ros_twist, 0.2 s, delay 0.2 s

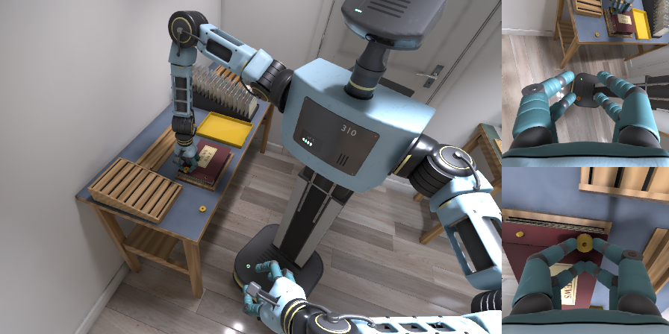R 219 -475 861, 1 -1 -100, 51 -86 1, 17, tips 19 -17 130, 19 16 131, -19 5 126, -19 -6 126. L 453 81 1113, -24 -63 -74, -90 -14 41, 31, tips 19 24 131, 19 -23 131, -19 -23 131, -19 23 131. Base. Camera 638 140 1667, -56 -39 -73, -66 74 11

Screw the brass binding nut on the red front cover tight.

right_twist: {linear: {x: 0.012, y: 0.038, z: -0.001}, angular: {x: 0.03, y: -0.03, z: -2.13}}
right_gripper: {position: 0.002}
right_thumb: {thumb_x: 0.000, thumb_y: 0.000, thumb_z: 0.000}
right_index: {index_x: 0.000, index_y: 0.000, index_z: 0.000}
right_middle: {middle_x: 0.000, middle_y: 0.000, middle_z: 0.000}
right_ring: {ring_x: 0.000, ring_y: 0.000, ring_z: 0.000}
left_twist: {linear: {x: 0.000, y: 0.000, z: 0.000}, angular: {x: 0.00, y: 0.00, z: 0.00}}
left_gripper: {position: 0.031}
left_thumb: {thumb_x: 0.000, thumb_y: 0.000, thumb_z: 0.000}
left_index: {index_x: 0.000, index_y: 0.000, index_z: 0.000}
left_middle: {middle_x: 0.000, middle_y: 0.000, middle_z: 0.000}
left_ring: {ring_x: 0.000, ring_y: 0.000, ring_z: 0.000}
cmd_vel: {linear: {x: 0.000, y: 0.000}, angular: {z: 0.00}}
